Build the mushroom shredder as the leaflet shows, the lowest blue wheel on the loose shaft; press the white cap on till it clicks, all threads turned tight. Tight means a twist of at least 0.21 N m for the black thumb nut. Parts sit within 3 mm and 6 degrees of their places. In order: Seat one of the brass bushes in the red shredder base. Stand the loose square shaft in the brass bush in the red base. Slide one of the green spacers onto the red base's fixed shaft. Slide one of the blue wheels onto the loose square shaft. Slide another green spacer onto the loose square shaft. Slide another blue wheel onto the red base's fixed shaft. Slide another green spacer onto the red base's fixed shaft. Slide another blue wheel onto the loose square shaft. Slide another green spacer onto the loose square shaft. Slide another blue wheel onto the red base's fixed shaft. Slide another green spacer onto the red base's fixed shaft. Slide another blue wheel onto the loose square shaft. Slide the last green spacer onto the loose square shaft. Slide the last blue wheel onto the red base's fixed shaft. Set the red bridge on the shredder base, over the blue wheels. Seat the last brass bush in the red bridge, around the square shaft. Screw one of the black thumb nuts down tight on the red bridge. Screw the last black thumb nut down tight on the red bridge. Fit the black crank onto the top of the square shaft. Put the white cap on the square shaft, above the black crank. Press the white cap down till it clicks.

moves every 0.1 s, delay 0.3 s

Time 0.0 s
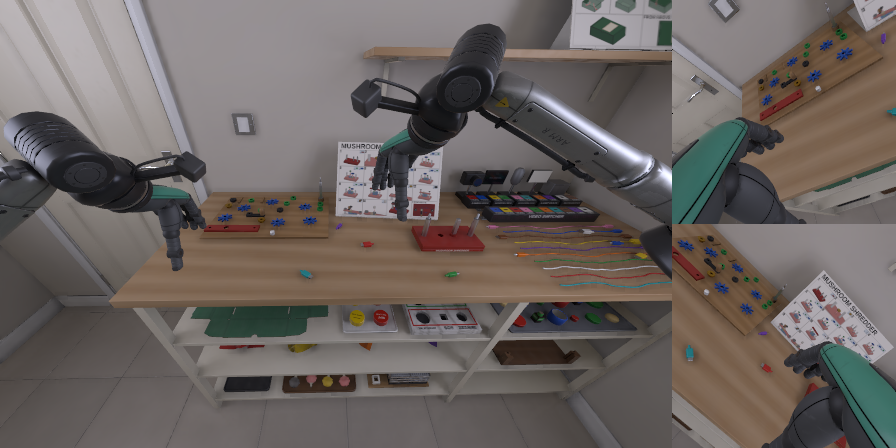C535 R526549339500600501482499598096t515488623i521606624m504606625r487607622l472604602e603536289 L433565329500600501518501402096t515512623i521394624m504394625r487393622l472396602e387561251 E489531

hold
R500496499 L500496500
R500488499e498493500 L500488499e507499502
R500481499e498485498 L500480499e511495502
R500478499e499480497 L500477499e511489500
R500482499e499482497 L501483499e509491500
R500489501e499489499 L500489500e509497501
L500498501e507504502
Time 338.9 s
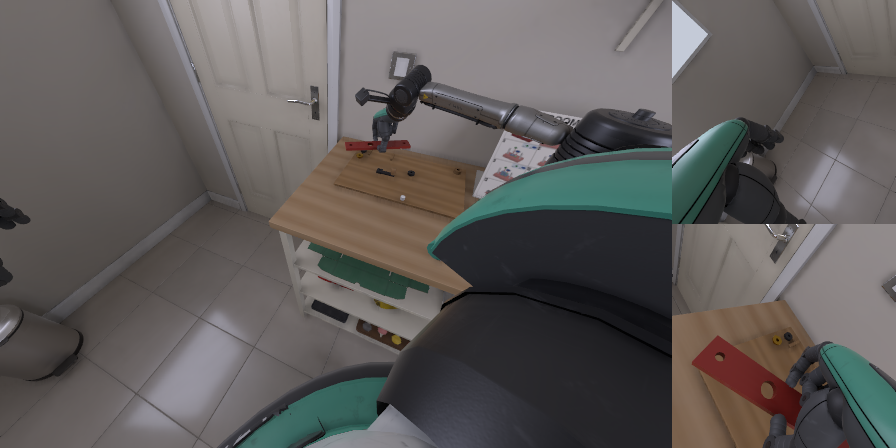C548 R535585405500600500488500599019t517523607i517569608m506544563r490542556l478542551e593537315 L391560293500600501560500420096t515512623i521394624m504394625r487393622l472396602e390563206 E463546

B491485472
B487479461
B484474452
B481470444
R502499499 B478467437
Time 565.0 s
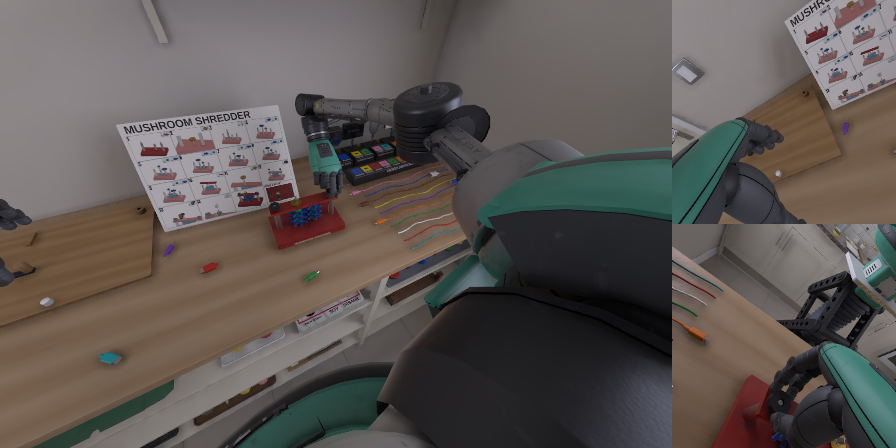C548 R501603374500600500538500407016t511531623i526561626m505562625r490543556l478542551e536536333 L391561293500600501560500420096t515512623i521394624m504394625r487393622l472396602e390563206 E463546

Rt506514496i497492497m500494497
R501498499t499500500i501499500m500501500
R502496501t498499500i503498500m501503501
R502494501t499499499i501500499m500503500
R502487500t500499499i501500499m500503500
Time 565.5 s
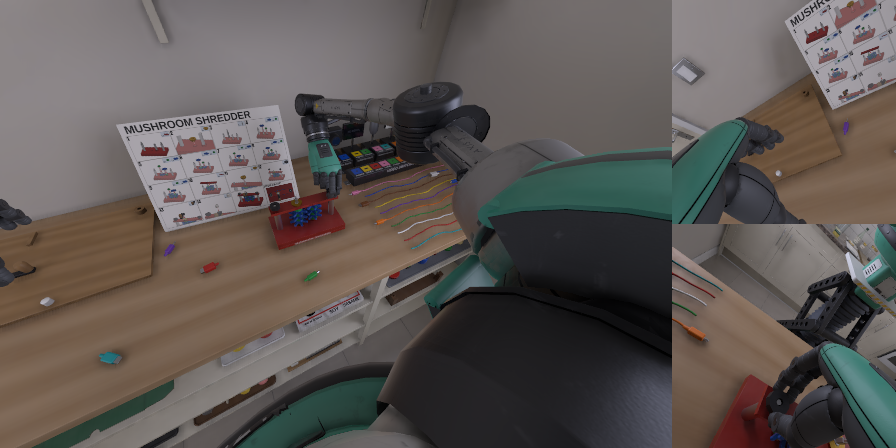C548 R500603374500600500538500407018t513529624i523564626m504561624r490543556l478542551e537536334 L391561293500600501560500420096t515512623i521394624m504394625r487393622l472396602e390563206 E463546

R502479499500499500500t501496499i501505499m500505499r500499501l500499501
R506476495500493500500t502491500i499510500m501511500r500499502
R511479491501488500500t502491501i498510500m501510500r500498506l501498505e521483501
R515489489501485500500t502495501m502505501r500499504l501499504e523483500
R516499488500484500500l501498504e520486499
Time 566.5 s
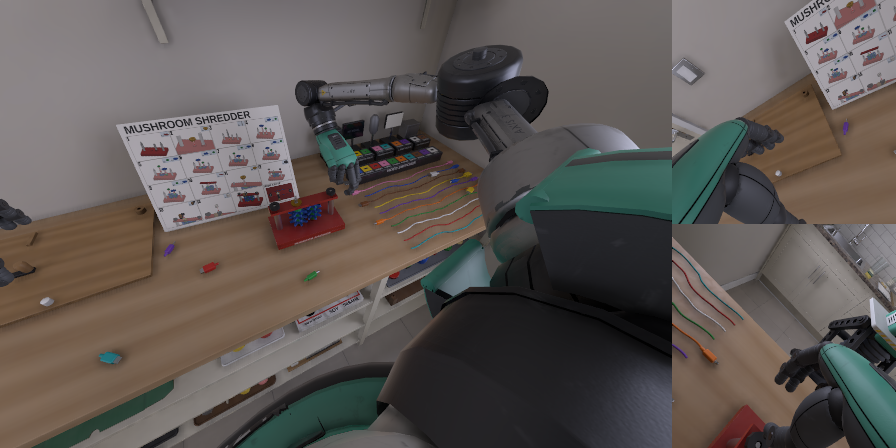C548 R509593367499600500564501423042t514518624i524575625m506575626r490540563l479539557e550526333 L391560293500600501560501420096t515512623i521394624m504394625r487393622l472396602e390563206 E463546

R517504488500483500500r500501501
R517504488500484499500
R517504488500484499500
R516504488500483500500r500500501
R516504487500483500500
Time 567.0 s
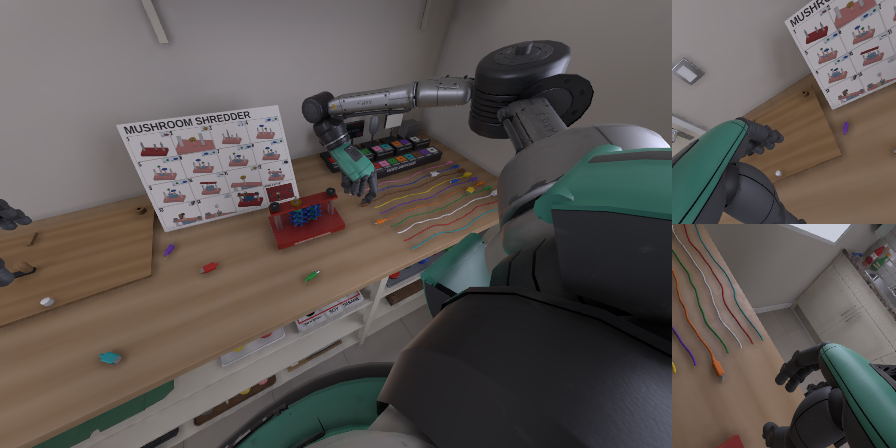C548 R518595360499600500585501448042t515518624i523575625m506575626r490540565l479539559e561524331 L391561293500600501560500420096t515512623i521394624m504394625r487393622l472396602e390563206 E463546

R517504487500483499500
R517504488500484499500
R514504490500487499500
R510503492500490500500
R506501496499494500500
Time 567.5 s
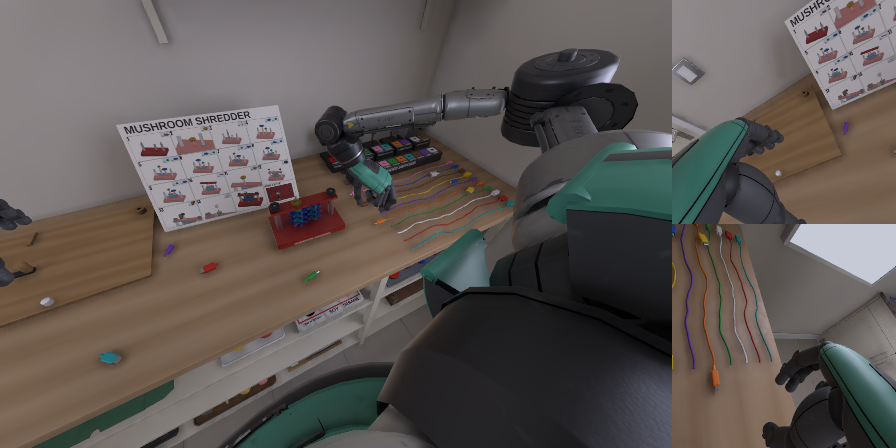C548 R527597353500600500598500478042t515518624i523575625m506575626r490540566l479539559e573525327 L391561293500600501560500420096t515512623i521394624m504394625r487393622l472396602e390563206 E463546

R502500499
hold
hold
B500500501
B501504506
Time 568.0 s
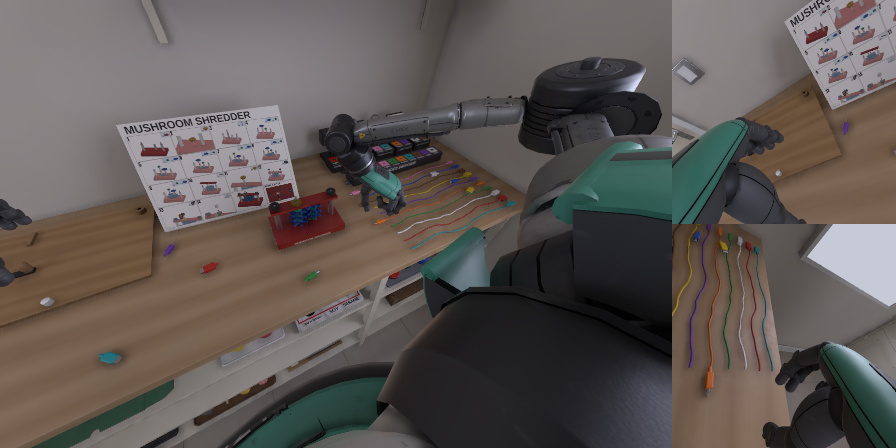C548 R531598350500600500600500491042t515518624i523575625m506575626r490540566l479539559e579526325 L391561293500600501560501420096t515512623i521394624m504394625r487393622l472396602e390563206 E463546

B502510517
B502516530
B503523542
B504529552
B504534561
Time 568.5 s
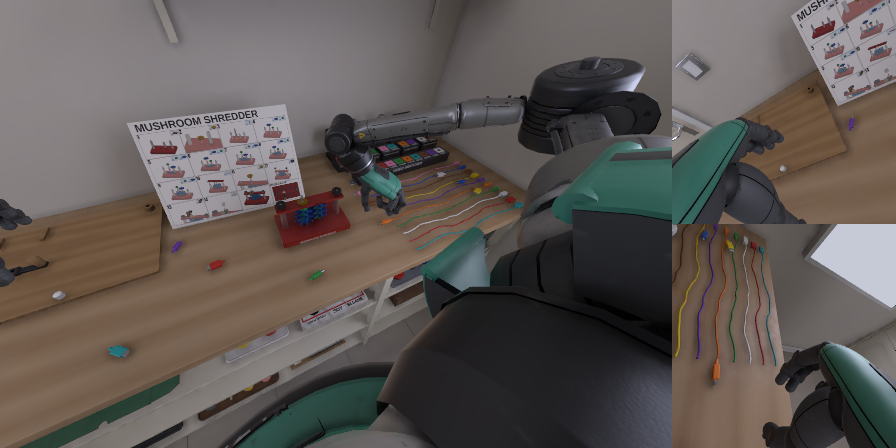C548 R530599350499600499600501490042t515518624i523575625m506575626r490540566l479539559e580526323 L391560293499600500560501420096t515512623i521394624m504394625r487393622l472396602e389563207 E463546

B504537568
B505540572
B505541575
B504542576
B504541575
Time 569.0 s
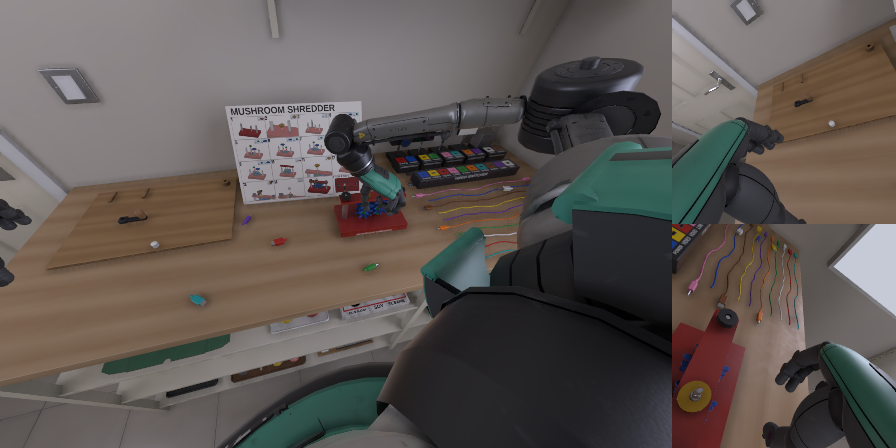C548 R531599350500600500600500490042t515518624i523575625m506575626r490540566l479539559e584526323 L391561293500600500560500420096t515512623i521394624m504394625r487393622l472396602e391563210 E463546

B505539572
B505536566
B504532558
B503527549
B503521539
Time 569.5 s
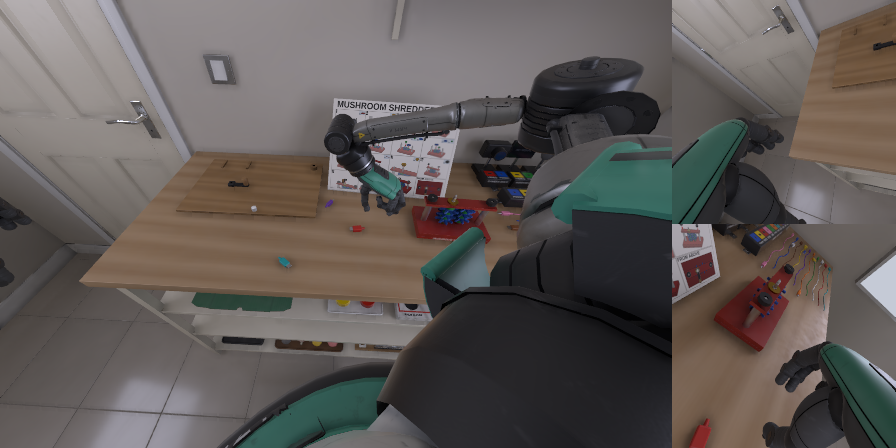C548 R531598350500600500600500490042t515518624i523575625m506575626r490540566l479539559e584526324 L391561293500600501560500420096t515512623i521394624m504394625r487393622l472396602e392563210 E463546

B502514527
B501507514
B503502507
B508501513
B516502527
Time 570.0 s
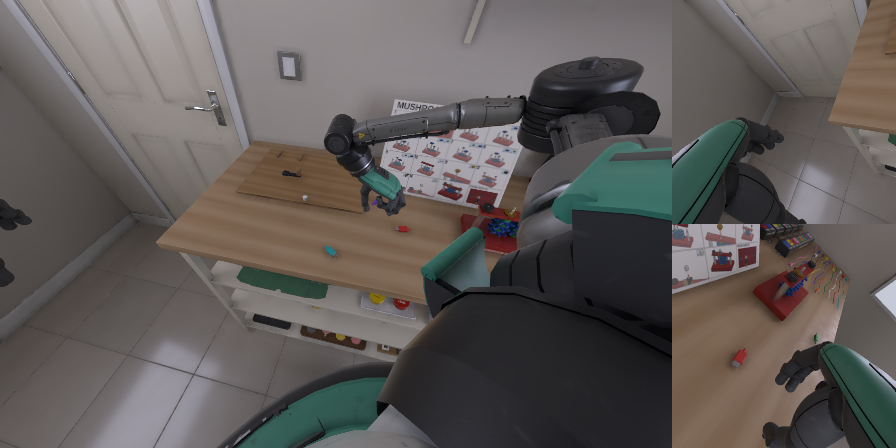C548 R531598350500600500600500490042t515518624i523575625m506575626r490540566l479539559e581526325 L391561293500600501560500420096t515512623i521394624m504394625r487393622l472396602e391563208 E463546

B524503541
B531503551
B534504558
B535505561
B534505560
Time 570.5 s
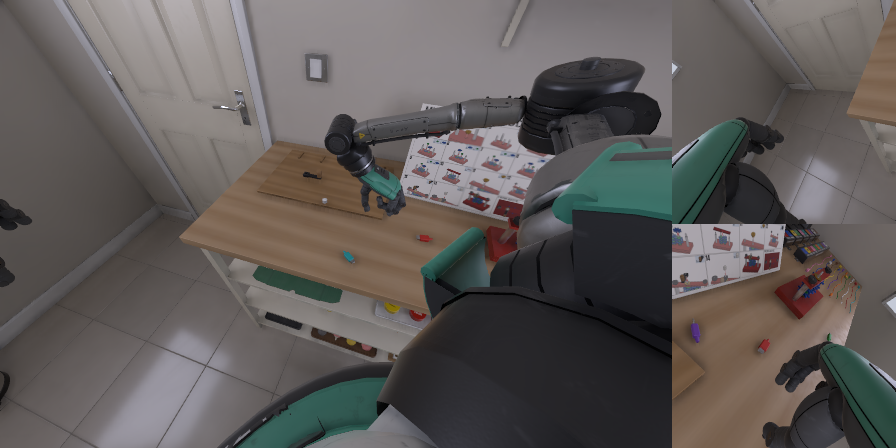C548 R530598351499600500600501490042t515518624i523575625m506575626r490540566l479539559e581526322 L391560293500600501560501420096t515512623i521394624m504394625r487393622l472396602e389563208 E463546

B532504555
B527503547
B520502536
B512501522
hold
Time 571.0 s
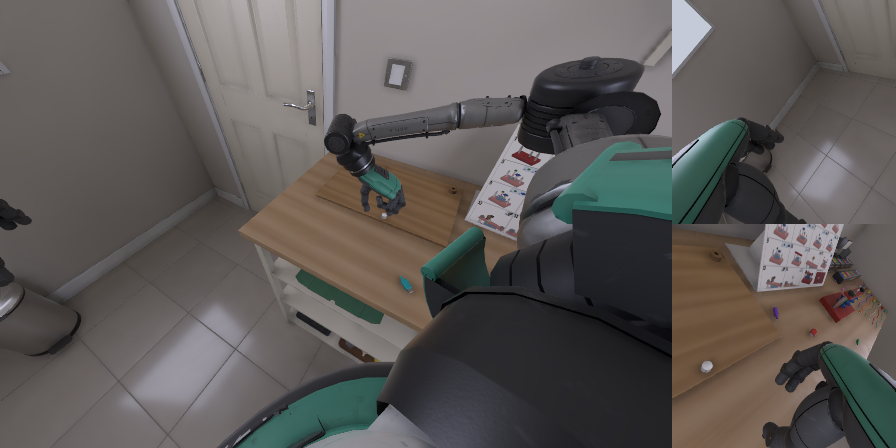C548 R531599350500600500600500490042t515518624i523575625m506575626r490540566l479539559e582526322 L391561293500600501560500420096t515512623i521394624m504394625r487393622l472396602e391563207 E463546

hold
hold
hold
hold
R501503510500495500500t500501500i500499500m500498500
